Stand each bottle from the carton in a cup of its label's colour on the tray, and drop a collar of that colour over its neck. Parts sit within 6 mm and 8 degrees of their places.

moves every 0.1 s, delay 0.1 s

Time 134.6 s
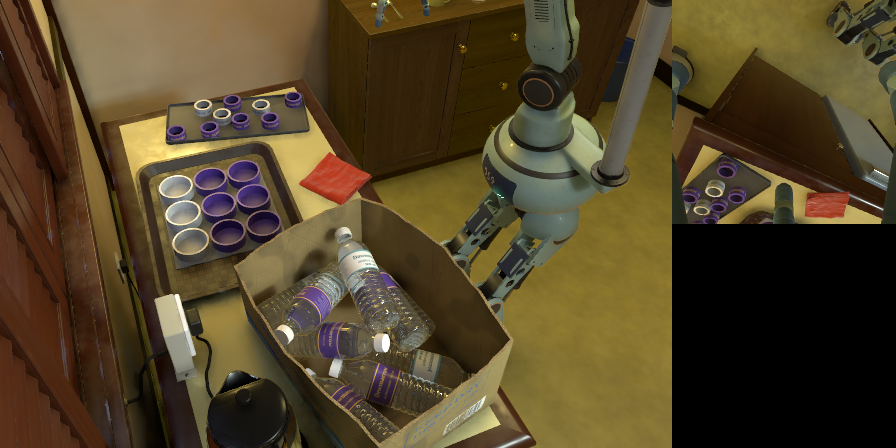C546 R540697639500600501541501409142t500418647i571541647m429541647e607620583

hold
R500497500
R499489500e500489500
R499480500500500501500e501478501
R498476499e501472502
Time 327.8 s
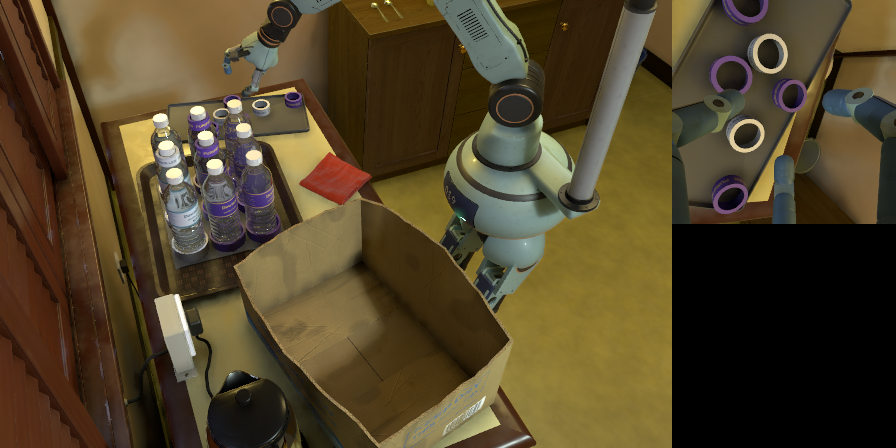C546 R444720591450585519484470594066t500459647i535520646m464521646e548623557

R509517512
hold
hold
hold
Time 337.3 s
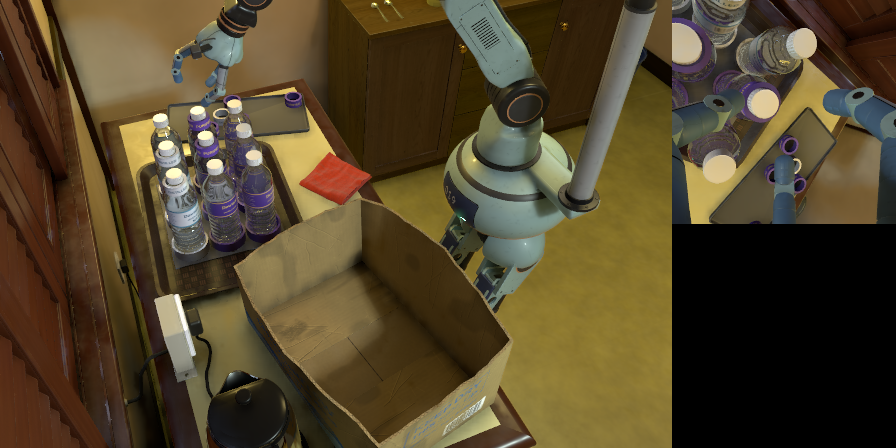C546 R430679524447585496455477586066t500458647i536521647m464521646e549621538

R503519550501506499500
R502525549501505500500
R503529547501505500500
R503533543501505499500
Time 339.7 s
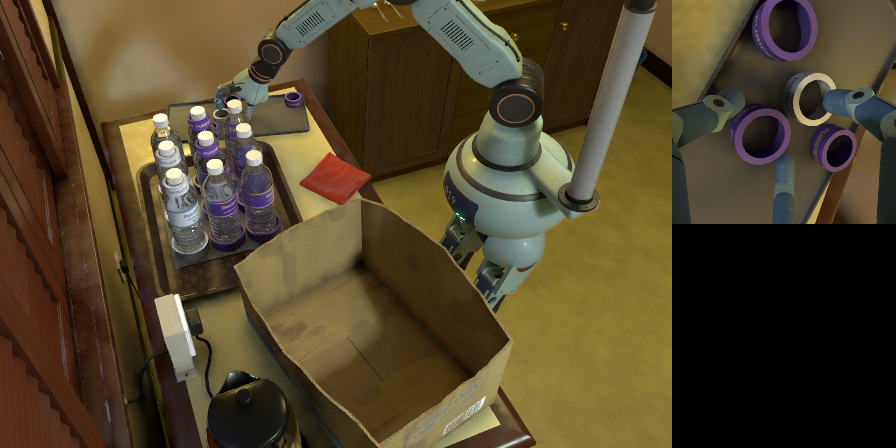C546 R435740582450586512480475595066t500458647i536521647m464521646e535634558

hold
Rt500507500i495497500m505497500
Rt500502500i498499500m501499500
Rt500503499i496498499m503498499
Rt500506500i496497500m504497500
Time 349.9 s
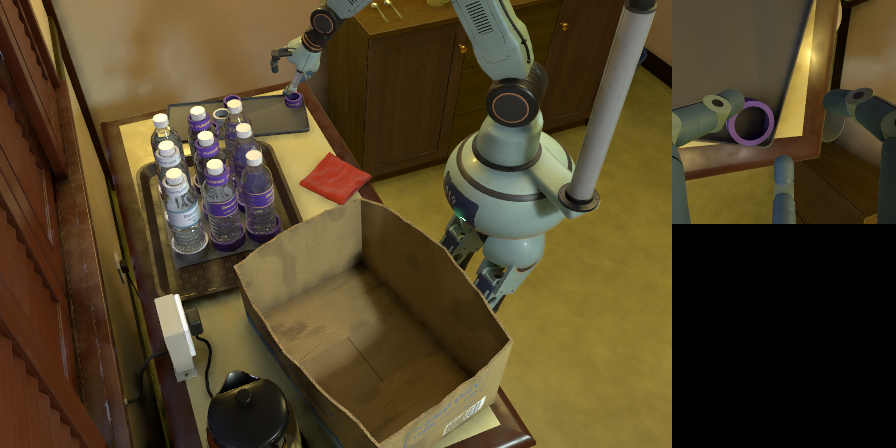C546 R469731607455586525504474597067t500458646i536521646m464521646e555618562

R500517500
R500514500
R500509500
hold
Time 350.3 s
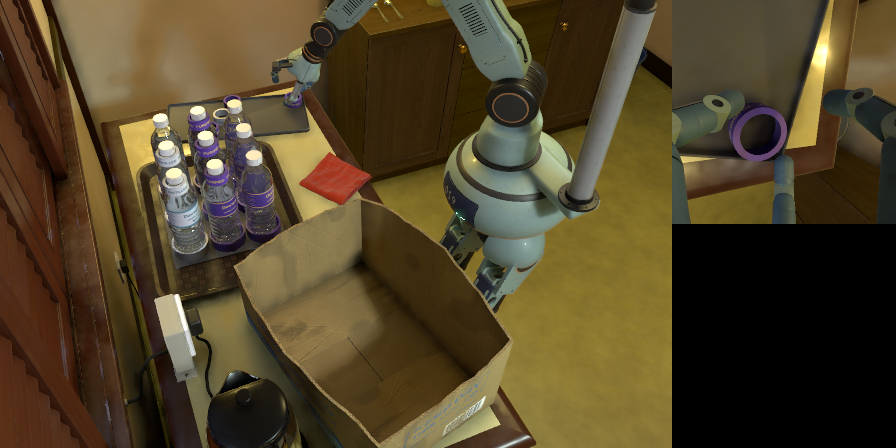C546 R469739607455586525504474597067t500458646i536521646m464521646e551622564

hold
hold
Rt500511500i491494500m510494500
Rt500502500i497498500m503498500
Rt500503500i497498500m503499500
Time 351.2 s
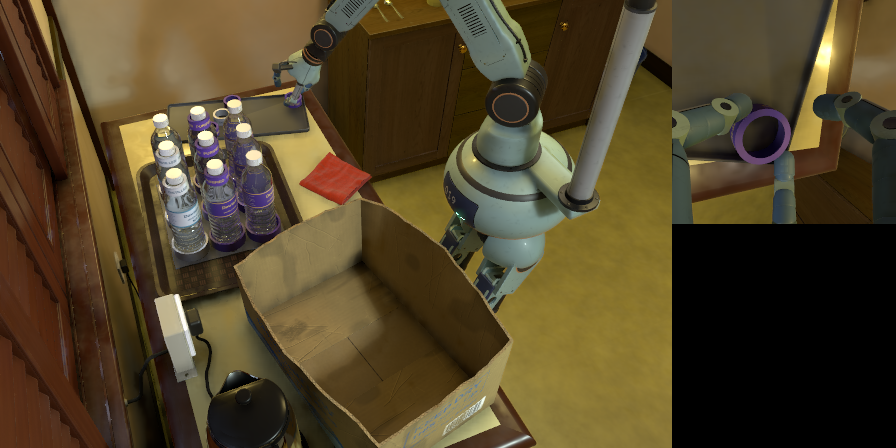C546 R469740607455586525504474597054t500464646i528516646m469518647e551622564

Rt500504500m504498499
Ri499499500m505497499
Rt500501500i498499500m503498499
Rt500501499i497498499m503497499
Rt500503499i497498499m503497499
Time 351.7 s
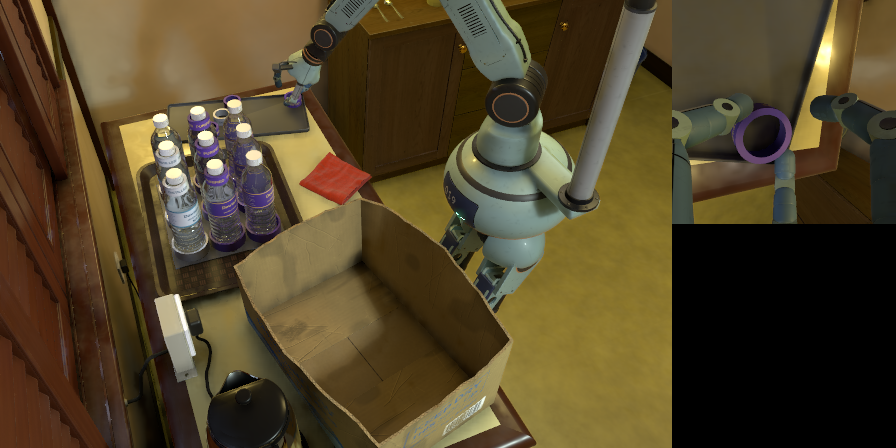C546 R469740607455586525504474597050t500465647i527515646m471518647e551622564

hold
hold
R500484499500500499500
R498467497500499499500
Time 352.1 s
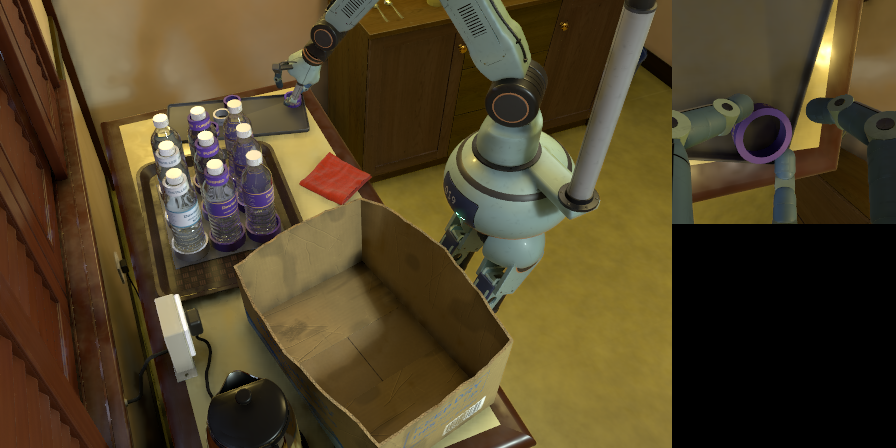C546 R469740607455586525504474597047t500466646i524514646m472517646e551622564

R495457491499498498500
R492454484498496496500
R488453476498494496500
R485456471498493497500
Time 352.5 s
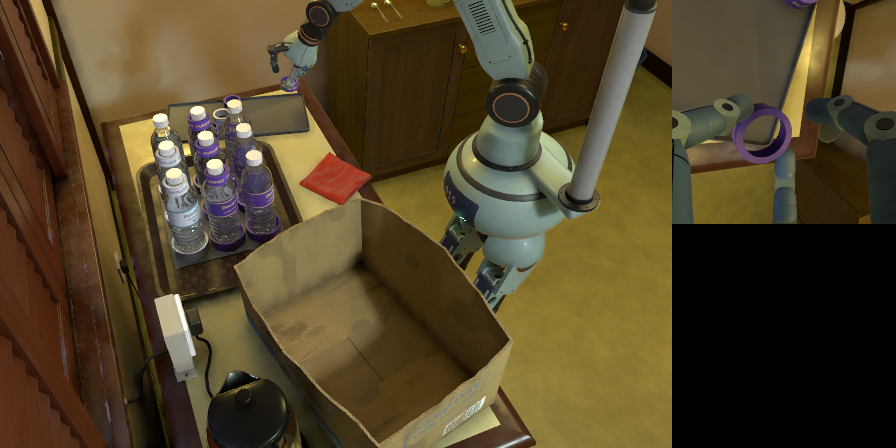C546 R467723603457587522500475597047t500466646i524513645m472517646e558616560

R484459466498492497500m502496499
R484463464499492497500
R484465461499491498500
R484467458499491500500
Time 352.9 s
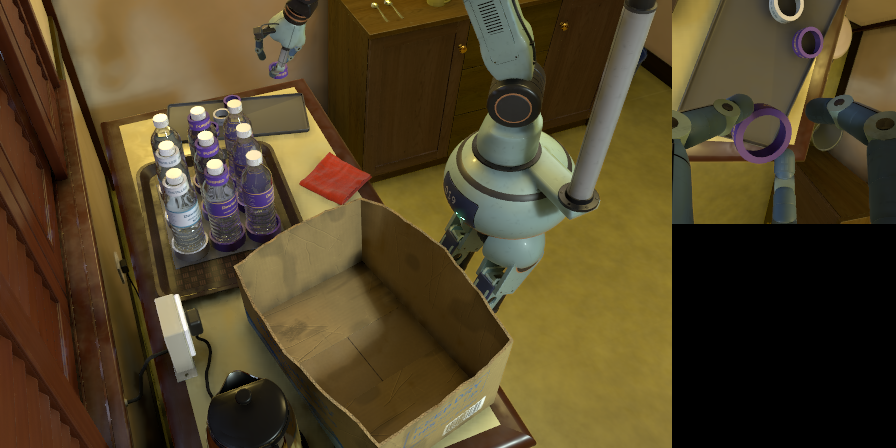C546 R461705589459590516488477597047t500466646i524513645m472517646e563613554

R484470457499491501500
R485473455500490501500
R485475454500490502500
R487478453500490503500
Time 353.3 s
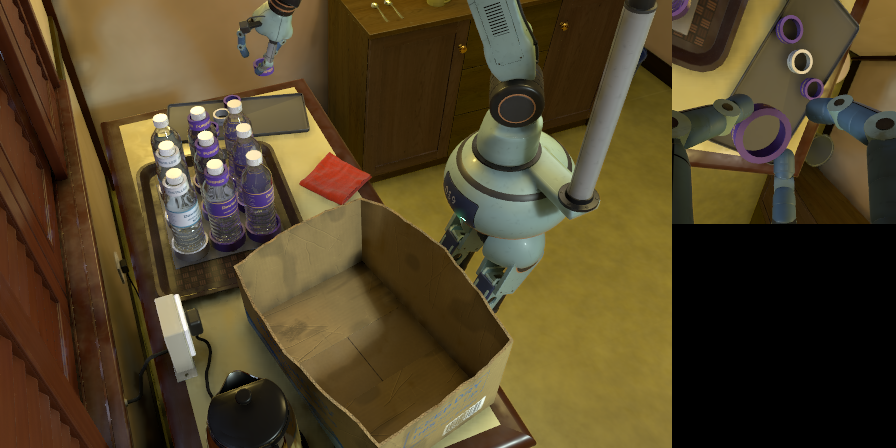C546 R454691569457590510475477594047t500466646i524513645m472517646e564612549

R489480450500489504500
R490483450500489504500
R491488453500490504500
R493495460499491504500
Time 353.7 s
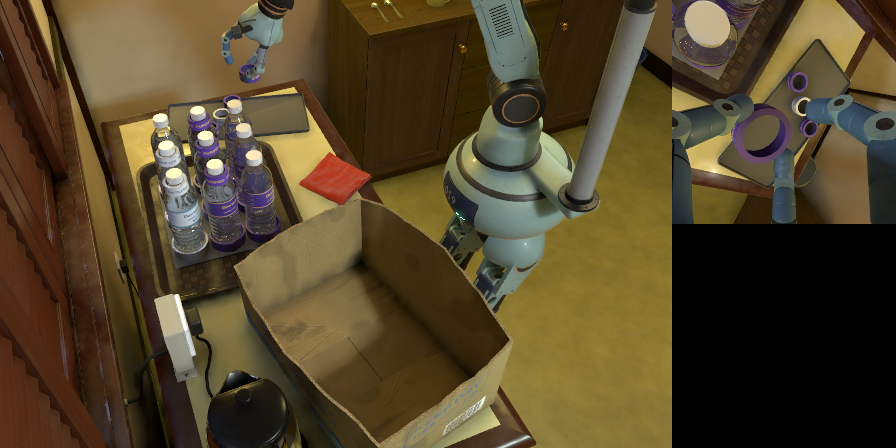C546 R448682547451587504462475589047t500466646i524513645m472516646e565612544

R496498476499494502500
hold
hold
R500500501
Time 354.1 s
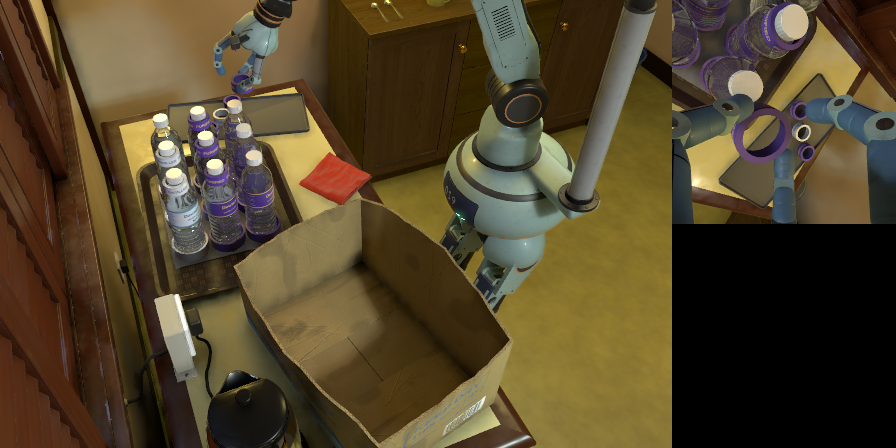C546 R447681536449586499455474585047t500466646i524513645m472516646e565612542

R498501498
R492505487499500500500
R486511478
R488520481499500500500
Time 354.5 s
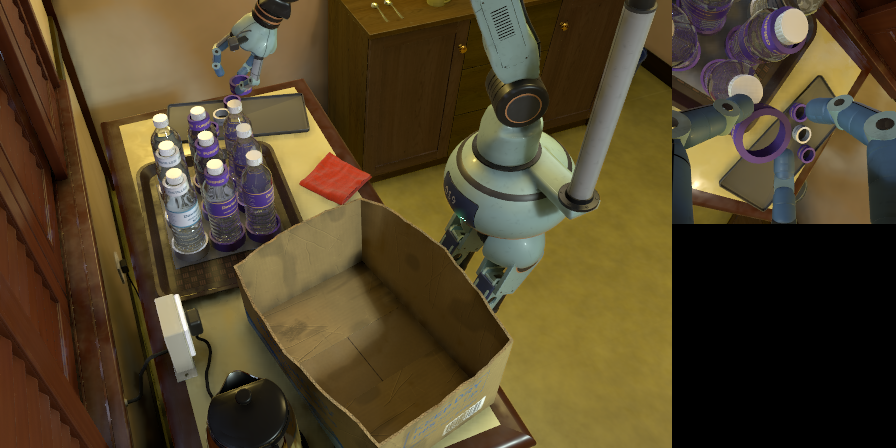C546 R445681534449586498455475586047t500466646i524513645m472516646e563613541

R493527490499500500500
R499527497
R500522500
R500512500
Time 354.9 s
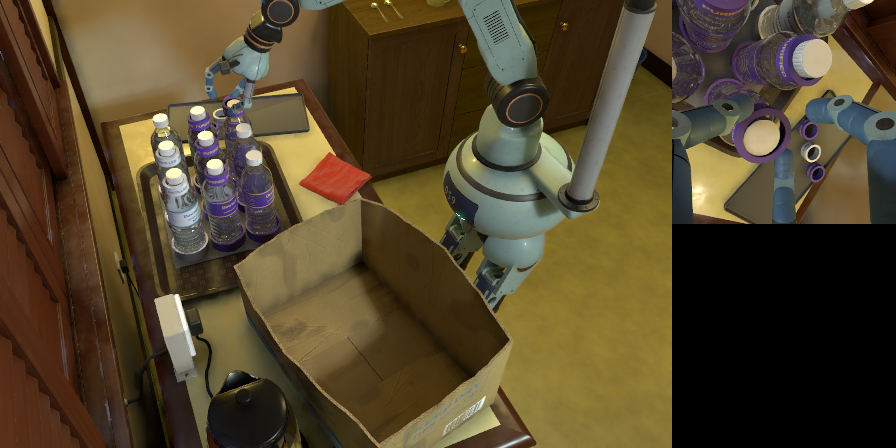C546 R442692528449586497455476586047t500466646i524513645m472516646e558615539

R500505500
hold
hold
Rt500502500m501498500
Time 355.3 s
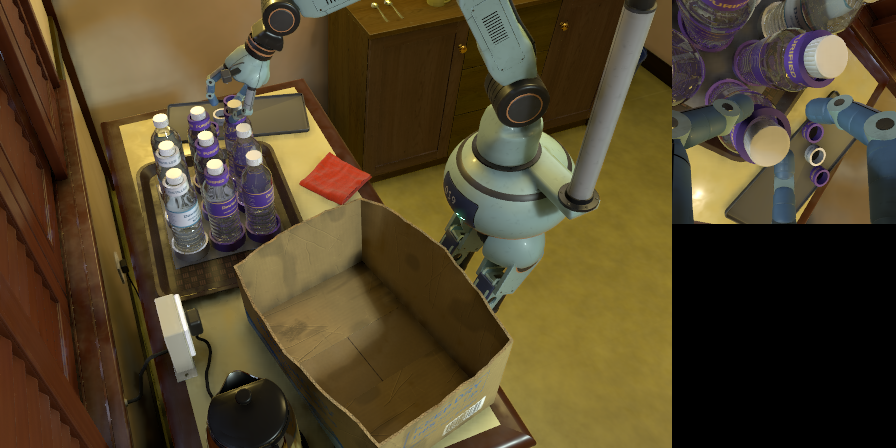C546 R442695528449586497455476586047t500466646i524513645m472517646e557616539

Rt500501500m501499500
Rt500499500i501501500m499500500
Rt500497500i503502500m498501500
Rt500495500i505503500m496502500
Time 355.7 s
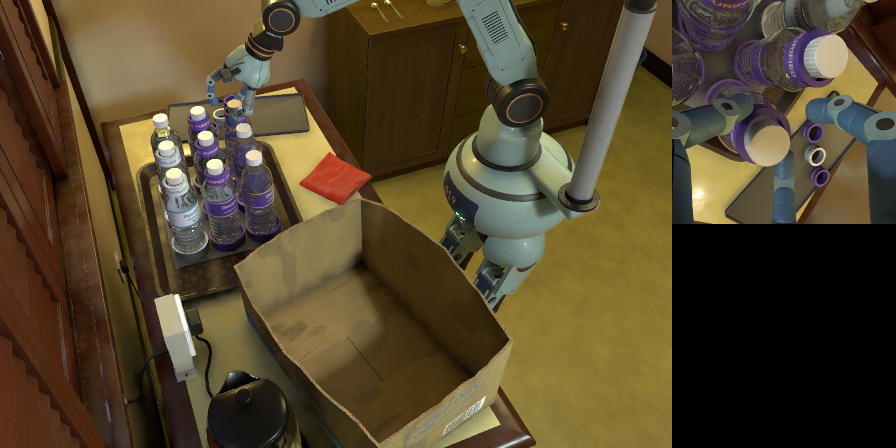C546 R442695528449586497455476586048t500465647i524513645m471517647e557616539

Rt500492500i510506501m493504500
Rt500496500i509505501m495503500
Ri507504501
hold
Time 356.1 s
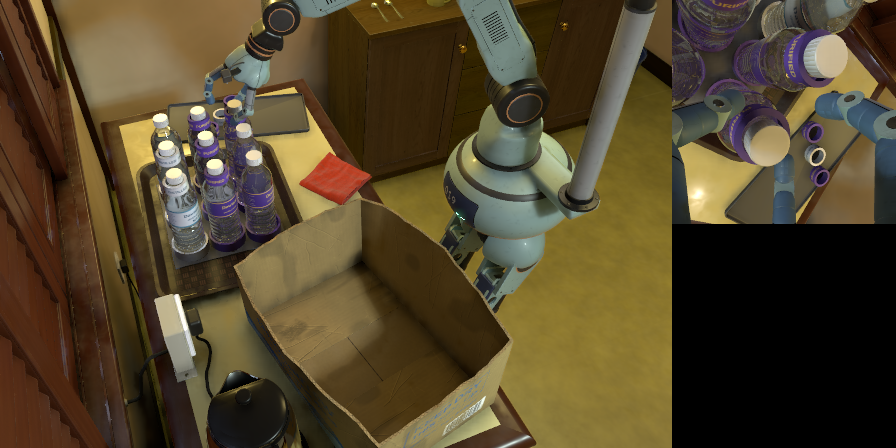C546 R442695528449586497455476586063t500458647i532518646m465520647e557616539

hold
R504483502499499500500i501501500
R508467506499497500500
R505466521499495500500
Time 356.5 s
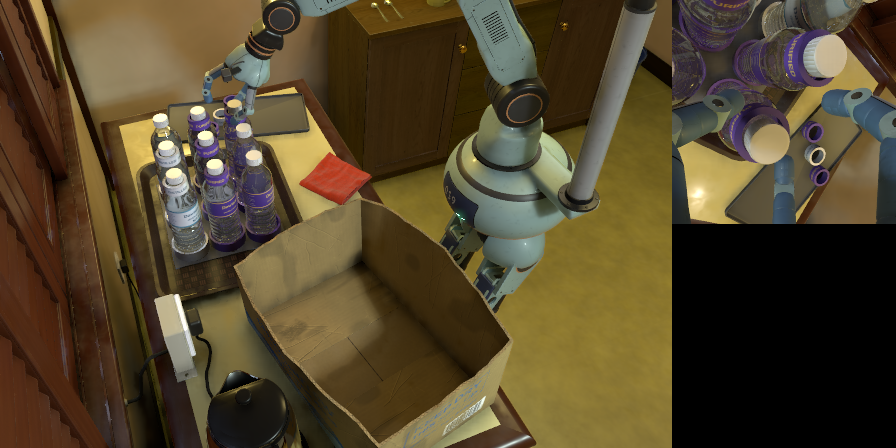C546 R442692529449586497454476586066t500458647i535520647m464521647e559615540

R499477536499495500500
R492494546499496500500
R488509549500497500500
R487520547501497499500
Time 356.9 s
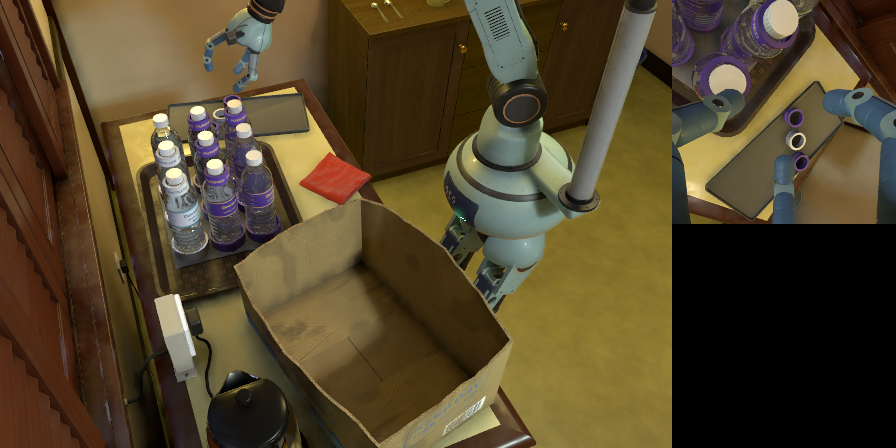C546 R443682540449586492449477583066t500458647i535521647m464521647e560614545

R487524545
R487528545501498500500
R487529544501498501500
R489530543501498501500
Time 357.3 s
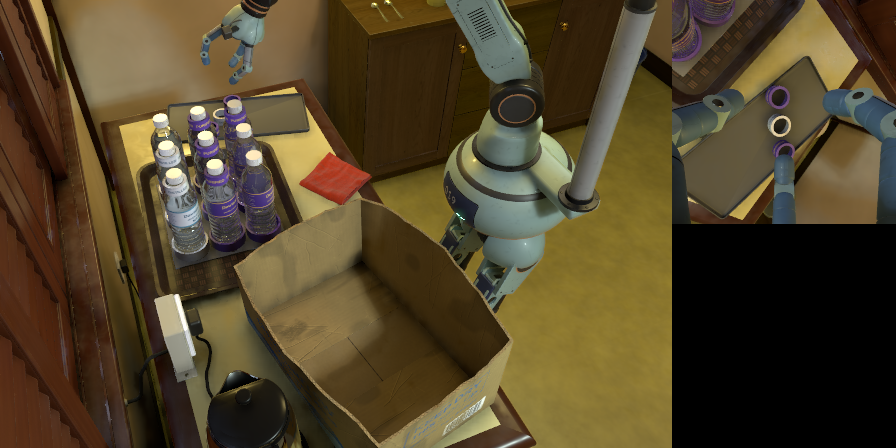C546 R437691560451586491446477581066t500458647i535521647m464521647e552619552

R489531542501498500500
R490532541501498500500
R490533541501498501500
R491534539501498502500
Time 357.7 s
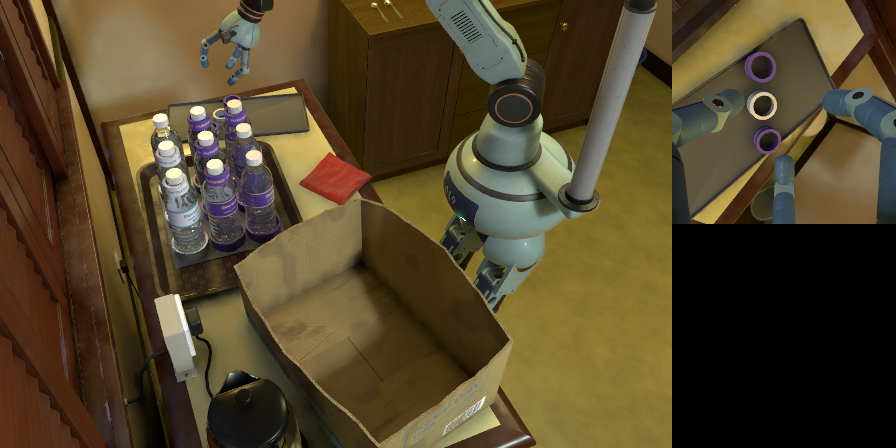C546 R432705579451587490443477579066t500458647i535521647m464521647e542627562

R493536536501498502500
R494537530501498501500
R495532522501498501500
R497519512
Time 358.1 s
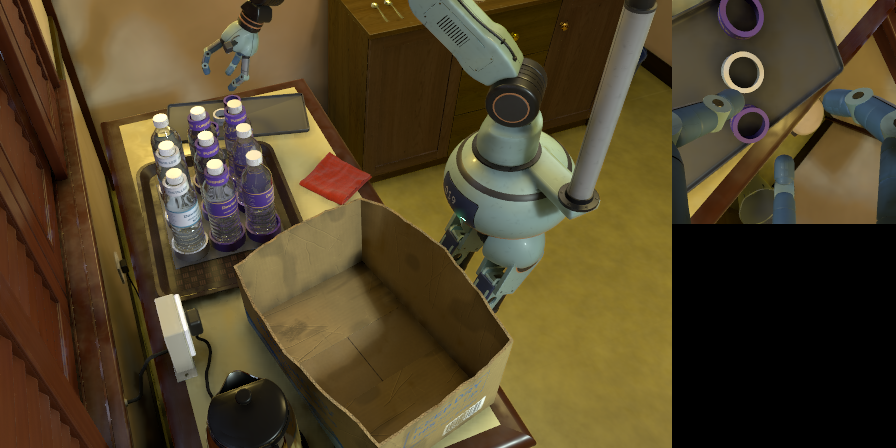C546 R428722597450586489440475576066t500458647i536521647m464521647e535638571

hold
R501500500
hold
R500502500
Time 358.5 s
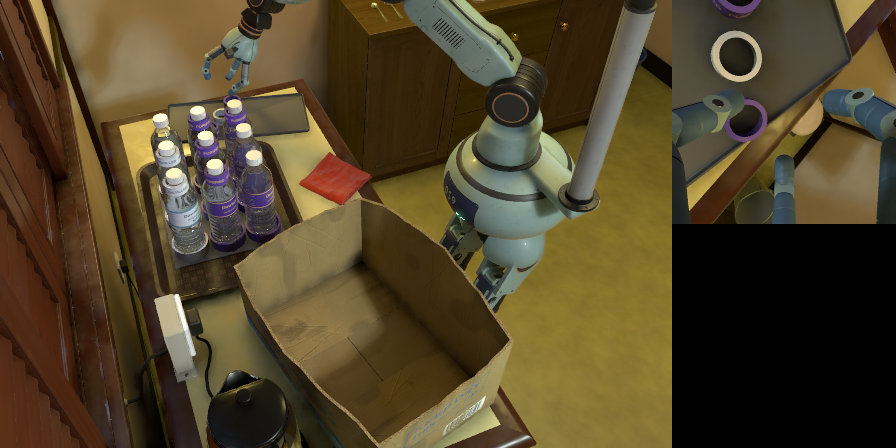C546 R428727601449586489440474575066t500458647i536521647m464521647e533641573

R500510500
R501519501
R501523501
R500521501
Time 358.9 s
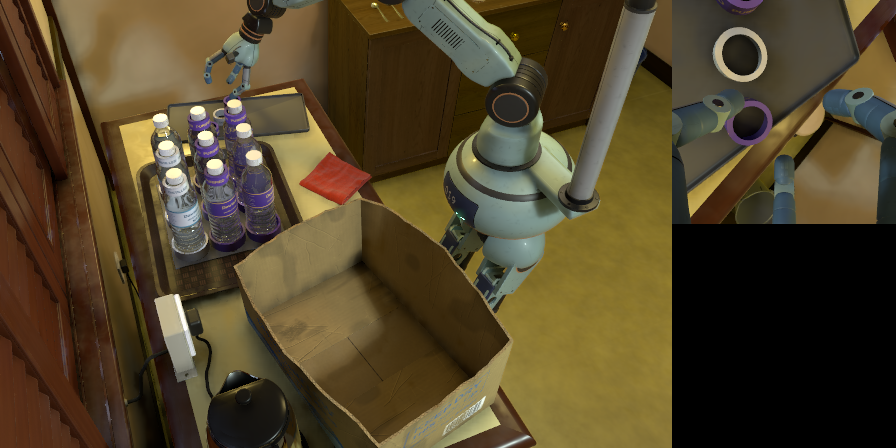C546 R428732601450586489440474575066t500458647i536521647m464521647e532642574

R500518500
R500515499
R500509500
hold
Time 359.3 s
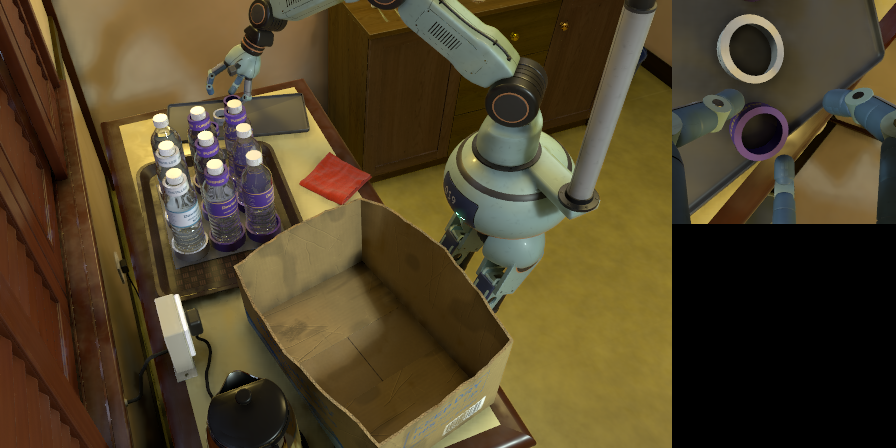C546 R428740601450586489440474575066t500458647i536521647m464521647e530645575

hold
hold
Rt500511500i491494500m509494500
Rt500503499i497498499m503498499
Rt500503500i497498500m503498500
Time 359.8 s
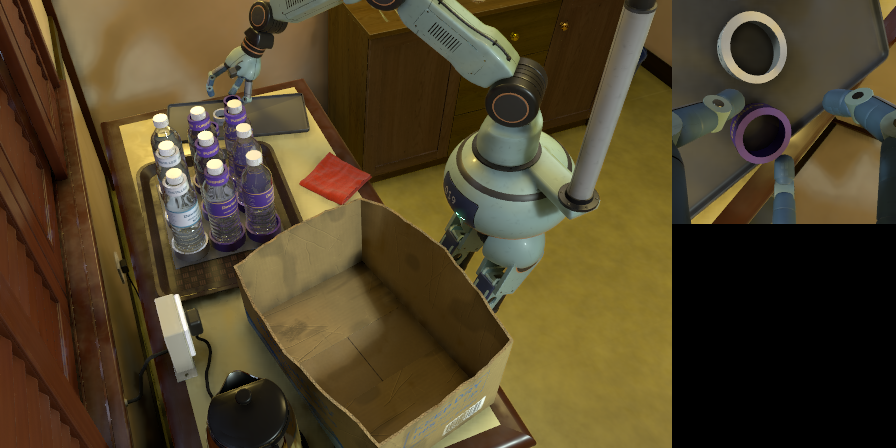C546 R428741601450586489440474575066t500459647i535521647m465521647e530646575

Rt500505500i496498500m504498500
Rt500504500m504498500
Rt500505500m504498500
Rt500501499i498499499m502498499
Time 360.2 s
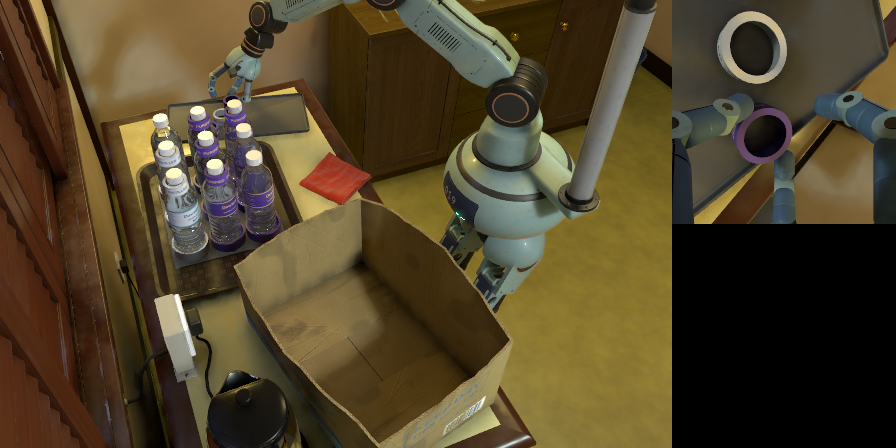C546 R428740601450586489440474575053t500466647i530517647m470518647e530646575

Rt500502499m502497499
Rt500503499i498499499m503496499
hold
hold
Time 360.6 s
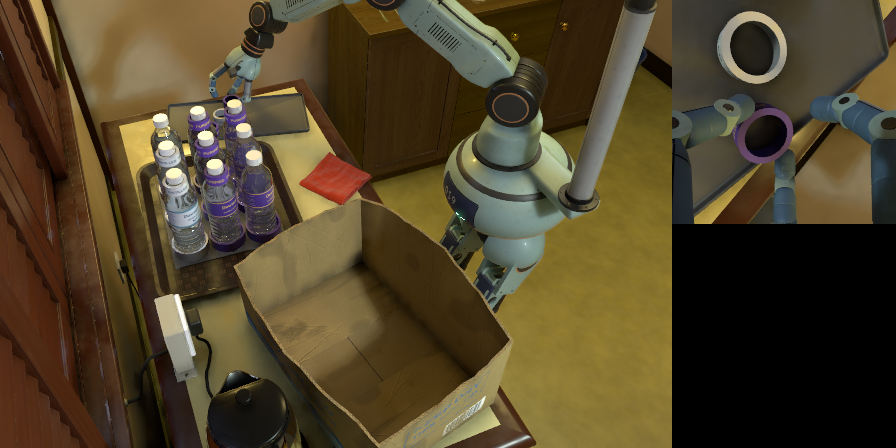C546 R428740601450586489440474575048t500467646i526515646m471517646e530646575

R500485499
R500470497
R501459490500500499500
R503458481499500498500
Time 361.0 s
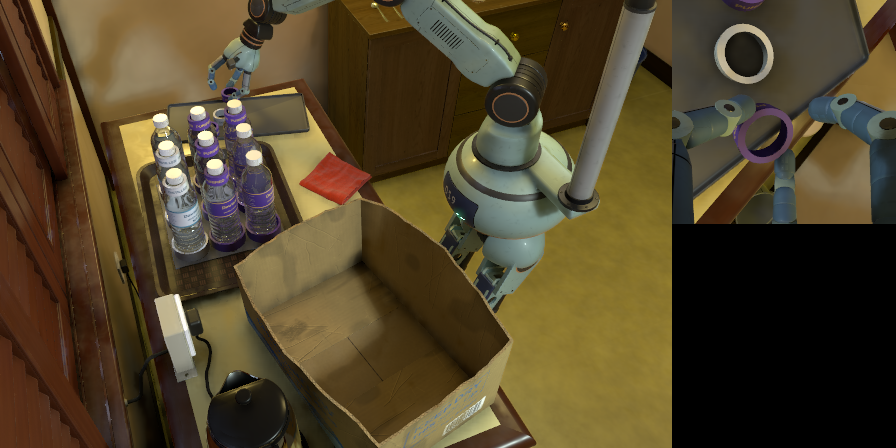C546 R428732600450586489440474575047t500467646i526515646m472517646e532643574

R504457473499499497500
R505459467
R506461464500500498500
R508463462500500498500
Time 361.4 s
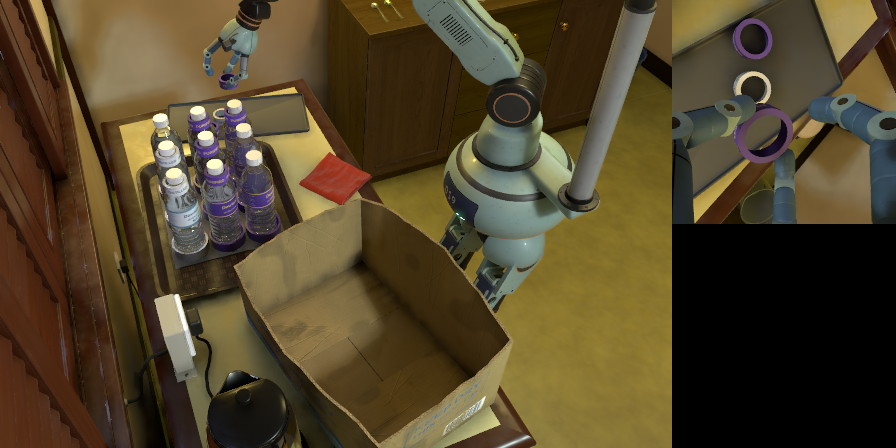C546 R430716590452587488439476575047t500467646i526515646m472517646e537634567

R509466462499499498500
R509467461
R510467460
R512468458
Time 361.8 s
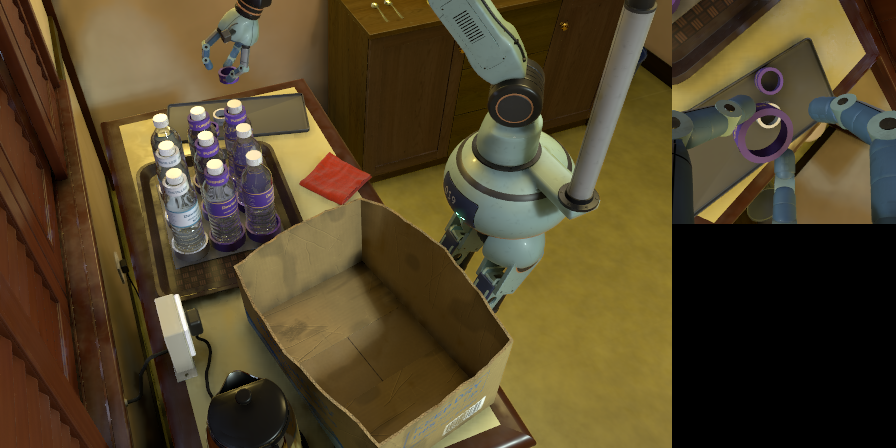C546 R434698570454588488438478575047t500467646i526515646m472517646e545625558

R513470459
R514471459501499500500
R515473457501499501500
R516476456
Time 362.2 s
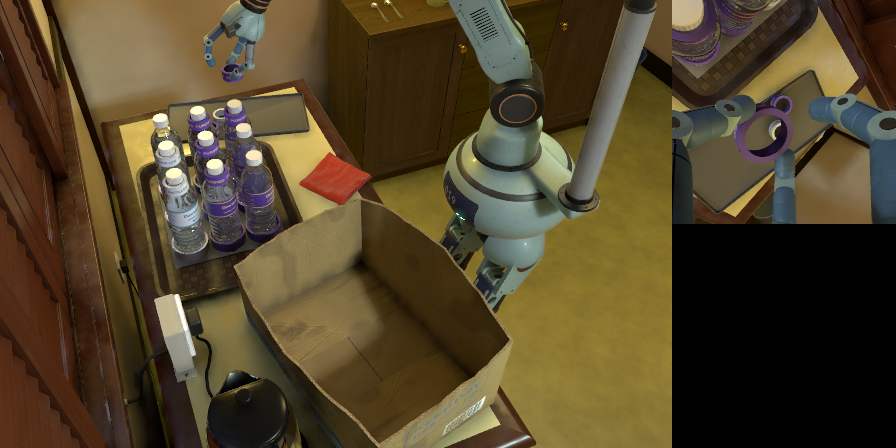C546 R439686554453588488437477575047t500467646i526515646m472517646e554618550

R517481456500500501500
R518486455500499501500
R518494453500499501500
R518501453499499501500
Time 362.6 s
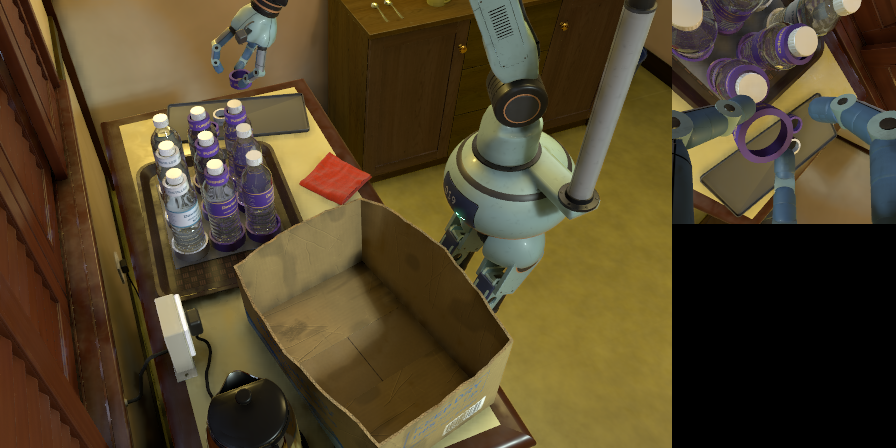C546 R447678535452587489438475574047t500467646i526515646m472517646e564612543

R515508458499499501500
R512510465500499501500
R507508479
hold
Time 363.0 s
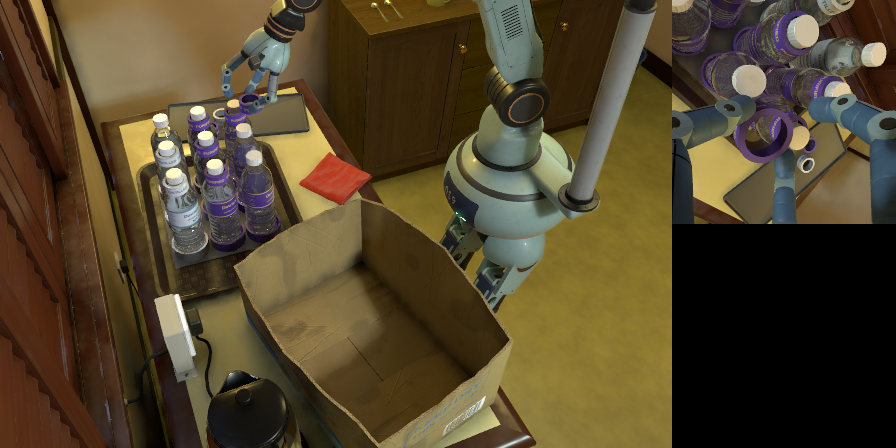C546 R454680515450586488437474573047t500467646i526515646m472517646e570610539

R500500500
hold
R499501498
R493506487
